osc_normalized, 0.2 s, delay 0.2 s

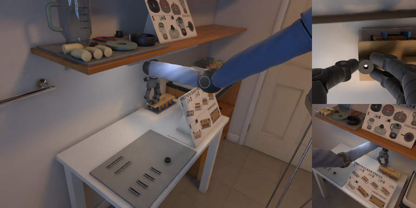R 838 -704 83, 1 -1 -100, -42 -91 1, 18, tips 0 -20 176, 15 20 177, -15 21 178. Base. Camera 443 531 732, 25 -85 -46, -95 -31 6

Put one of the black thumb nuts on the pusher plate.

[-0.007, -0.002, 0.005, -0.012, 0.004, 0.602, 0.68, 0.000, -0.018, 0.002, 0.000, 0.021, 0.002, 0.000, 0.020, 0.002, 0.000, 0.000, 0.000]
